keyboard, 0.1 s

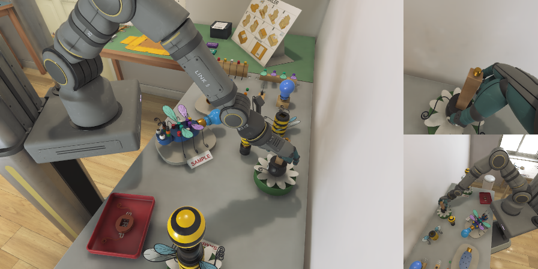R 212 479 408, 28 90 34, 77 -1 -63, 44, tips 13 0 104, 12 78 105, 5 36 62. Base. Camera 594, -1 70 72, 100 2 0

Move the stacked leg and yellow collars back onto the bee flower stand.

> r17 w1 x1
